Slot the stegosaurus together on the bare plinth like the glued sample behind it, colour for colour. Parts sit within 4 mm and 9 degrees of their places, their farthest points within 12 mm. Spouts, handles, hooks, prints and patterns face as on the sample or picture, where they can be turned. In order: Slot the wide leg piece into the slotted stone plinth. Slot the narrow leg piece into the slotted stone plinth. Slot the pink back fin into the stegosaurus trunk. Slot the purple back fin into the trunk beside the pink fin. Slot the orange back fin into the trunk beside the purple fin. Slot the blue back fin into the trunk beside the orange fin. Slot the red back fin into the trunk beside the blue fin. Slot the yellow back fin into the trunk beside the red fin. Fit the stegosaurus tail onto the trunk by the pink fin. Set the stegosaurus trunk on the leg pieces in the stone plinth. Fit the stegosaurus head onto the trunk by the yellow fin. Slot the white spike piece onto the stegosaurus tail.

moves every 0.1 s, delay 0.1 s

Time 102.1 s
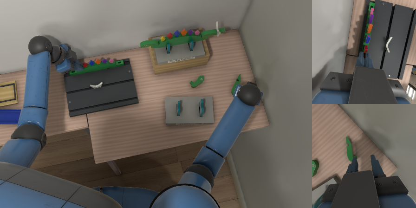C572 R588824366522591535593491463041e531775279 L425822392539592509522500402006e403765307

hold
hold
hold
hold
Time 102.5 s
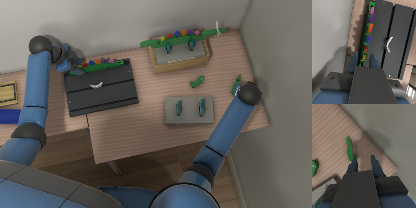C572 R588824366522591535593491463041e531776279 L425823392539592509522500402036e403765308

hold
hold
R493497507500501500500 L500489500
R485493514500503500500 L502480500500500501500
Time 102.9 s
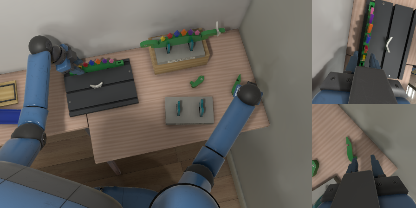C572 R586823367523591535592491463041e531775279 L425821392539592509522500402036e403765307

R479491518500505499500 L513480502500500503500
R478493519500505499500 L526486505499500504500
R486501517500503500500 L533495507499500505500
R497510512500502501500 L533503507499500505500
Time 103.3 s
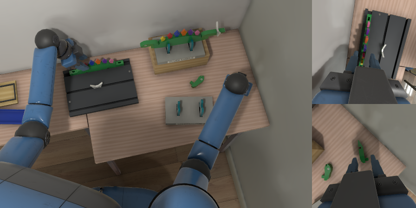C572 R578820374526591533590490457041e529774283 L433815394535593508522500402036e406764309

R501509506 L524510505499500504500
L513513503
R499500499 L505509500500500501500
hold
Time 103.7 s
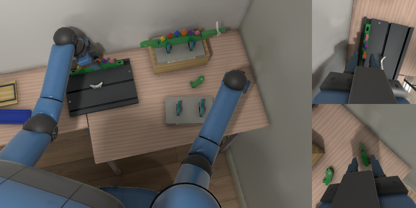C572 R579824377525591533589491456041e529773285 L442819396530595507522500402036e412760313

hold
hold
hold
hold
